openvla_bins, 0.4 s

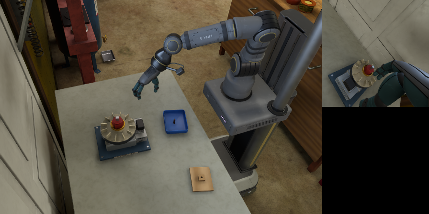R -52 -53 1078, -5 65 76, -87 34 -35, 60, tips 12 3 104, 18 75 106, 3 76 106. Base. Camera 1011, 4 -65 -76

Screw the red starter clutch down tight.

done
